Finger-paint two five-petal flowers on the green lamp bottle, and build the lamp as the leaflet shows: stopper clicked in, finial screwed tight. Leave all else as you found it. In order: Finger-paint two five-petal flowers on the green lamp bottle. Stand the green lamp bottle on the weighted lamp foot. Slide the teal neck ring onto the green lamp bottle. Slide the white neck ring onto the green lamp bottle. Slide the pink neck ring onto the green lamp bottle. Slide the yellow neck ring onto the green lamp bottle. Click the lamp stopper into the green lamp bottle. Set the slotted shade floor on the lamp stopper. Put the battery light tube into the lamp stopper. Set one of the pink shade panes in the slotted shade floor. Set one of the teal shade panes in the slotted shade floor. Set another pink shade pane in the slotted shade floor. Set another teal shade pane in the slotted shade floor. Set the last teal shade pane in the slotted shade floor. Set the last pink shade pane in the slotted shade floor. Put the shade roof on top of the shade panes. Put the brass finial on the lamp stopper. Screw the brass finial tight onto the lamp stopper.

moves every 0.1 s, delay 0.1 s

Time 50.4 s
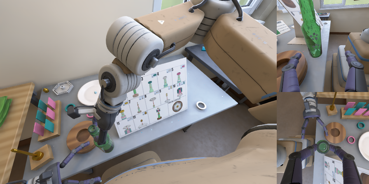C550 R466590283456588482463500593024t500480645i500521646e540519326 L455624266580534549552500415126t500573647i500428647e374569190 E479551

R501492499 L497494497t500488500i500511500
R501482499 L494490495i500511500
R501473499 L495491496t500490499i500510499
R502471500 Lt500493499i500510499
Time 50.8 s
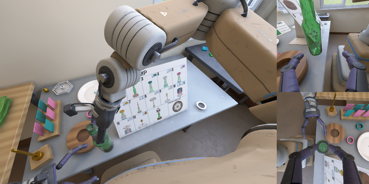C550 R466583282456588483463500593024t500479645i500520646e541515325 L453621264580534549552500415106t500561647i500439647e373565189 E479551

R502474500 Li500511500
R502478500 Lt500495500i500512500
R502487500 Lt500494500i500512500
R502495500 Lt500492500i500512500
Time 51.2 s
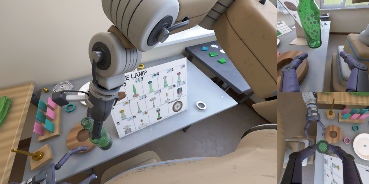C550 R466575283456588483463500593024t500479645i500520646e543510324 L453621264580534549552500415085t500554646i500453647e373565189 E479551

Lt500492500i500511500
R503498500 Lt500492500i500505500
Lt500492500i500504500
R503499500 Lt500492500i500502500
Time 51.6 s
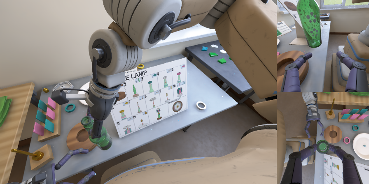C550 R467575283456588482463500593024t500479645i500520646e543509324 L453621264580534549552500415067t500545646i500462647e373565189 E479551

Lt500492500
Lt500494500i500515498
R502498499 Lt500497500i500501500
hold
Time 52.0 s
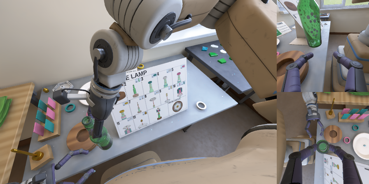C550 R467575283456588482463500593024t500479645i500520646e543510324 L453621264580534549552500415051t500537646i500469646e373565189 E479551

hold
hold
hold
B500499506
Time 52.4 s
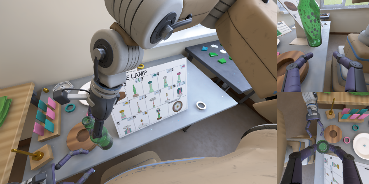C550 R467575283456588482463500593024t500479645i500520646e543509324 L453621264580534549552500415056t500536646i500465647e373565189 E479551

B499498515
B498497526
B498496537
B498495546
